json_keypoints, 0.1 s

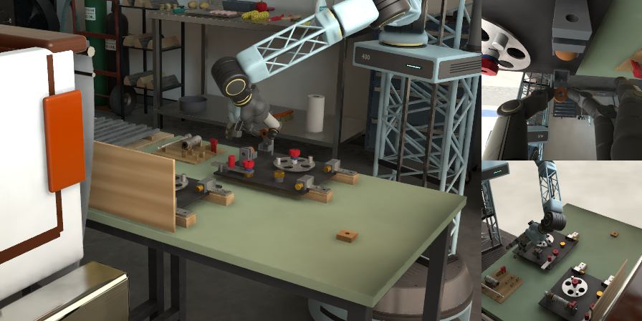R 690 28 103, -65 -27 -71, 38 -92 0, 23, tips 0 -26 175, 30 102 173, 0 21 178, -30 102 173. Base. Camera 1964 1552 674, -59 -75 -32, -79 61 2
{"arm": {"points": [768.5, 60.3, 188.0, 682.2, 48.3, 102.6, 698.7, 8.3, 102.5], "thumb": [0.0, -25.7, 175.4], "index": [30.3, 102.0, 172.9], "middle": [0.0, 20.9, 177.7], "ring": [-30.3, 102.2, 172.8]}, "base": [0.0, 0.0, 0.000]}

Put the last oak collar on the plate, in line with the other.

{"arm": {"points": [766.9, 60.9, 182.8, 683.7, 41.2, 97.4, 694.7, 15.2, 97.4], "thumb": [0.0, -21.5, 174.2], "index": [30.3, 102.5, 172.6], "middle": [0.0, 13.9, 175.1], "ring": [-30.3, 102.7, 172.6]}, "base": [-0.1, 0.0, 0.000]}
